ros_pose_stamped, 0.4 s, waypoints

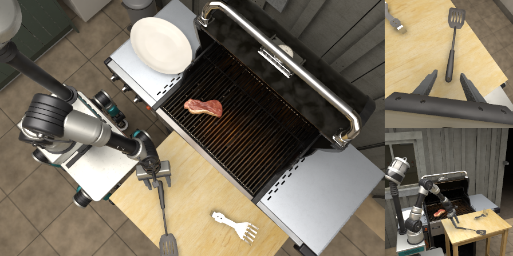R 464 146 47, 33 -24 -91, -60 -80 0, 72. Camera 554 247 1248, -13 15 -98, 72 70 1
pose: {position: {x: 0.4642, y: 0.1464, z: 0.0470}, orientation: {x: 0.928, y: -0.309, z: 0.197, w: 0.064}}
gripper: {position: 0.0722}

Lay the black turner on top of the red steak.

pose: {position: {x: 0.4736, y: 0.1384, z: 0.0171}, orientation: {x: 0.928, y: -0.308, z: 0.199, w: 0.063}}
